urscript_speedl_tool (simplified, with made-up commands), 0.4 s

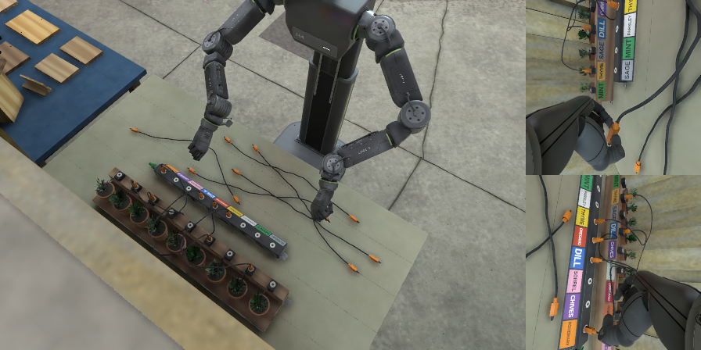R -255 1166 769, -64 77 -1, 1 0 -100, 15, tips 15 20 91, 14 59 92, 6 37 62, -8 34 55, -18 32 50. L 219 1207 519, 39 76 -52, 82 -3 58, 3, tips 14 -27 91, 15 -49 91, 6 -38 53, -8 -36 47, -18 -35 43. Base. Camera 1314, 0 87 50, 100 0 0

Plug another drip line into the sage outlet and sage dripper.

right: speedl(in_tool([0.000, 0.000, 0.000, 0.00, 0.00, 0.00]), a=5)
right: rq_move(206)
right: set_thumb([0.000, 0.000, 0.000])
right: set_index([0.000, 0.000, 0.000])
right: set_middle([0.000, 0.000, 0.000])
right: set_ring([0.000, 0.000, 0.000])
right: set_little([0.000, 0.000, 0.000])
left: speedl(in_tool([0.012, 0.111, -0.117, 0.01, -0.01, -0.17]), a=5)
left: rq_move(255)
left: set_thumb([0.001, -0.008, -0.006])
left: set_index([0.003, 0.010, -0.007])
left: set_middle([0.000, 0.000, 0.000])
left: set_ring([0.000, 0.000, 0.000])
left: set_little([0.000, 0.000, 0.000])
set_base([0.000, 0.000, 0.000])
